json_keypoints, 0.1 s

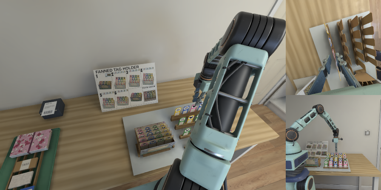R 456 -348 167, 0 -1 -100, -100 0 0, 20. Base. Head -15 45. Camera -2 114 783, 68 -18 -71, -26 -97 0
{"arm": {"points": [456.4, -347.1, 287.3, 476.2, -348.0, 167.2, 436.1, -347.9, 167.3]}, "base": [0.0, 0.0, 0.000], "head": [-0.263, 0.787]}

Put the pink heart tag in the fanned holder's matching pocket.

{"arm": {"points": [456.6, -345.9, 271.0, 476.3, -346.7, 151.0, 436.1, -346.6, 151.1]}, "base": [0.0, -0.1, 0.000], "head": [-0.261, 0.786]}
